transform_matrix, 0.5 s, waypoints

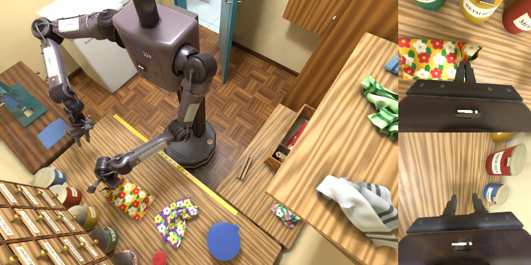R 537 -220 991, 50 11 -86, 86 0 50, 37. L 627 38 932, 36 -7 -93, 3 -100 8, 3. Base. Camera 475 512 1879, -32 -26 -91, -56 83 -4
right matrix: -0.054 0.863 0.502 0.537 0.994 -0.001 0.109 -0.220 0.095 0.505 -0.858 0.991; gripper: 0.037
left matrix: 0.934 0.026 0.357 0.627 0.054 -0.996 -0.067 0.038 0.354 0.081 -0.932 0.932; gripper: 0.003
base: 0.000 0.000 0.000

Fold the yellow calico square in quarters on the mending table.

right matrix: -0.053 0.863 0.502 0.537 0.994 -0.002 0.109 -0.220 0.095 0.504 -0.858 0.991
left matrix: 0.930 -0.016 0.368 0.625 0.053 -0.983 -0.177 0.080 0.364 0.185 -0.913 0.947; gripper: 0.000
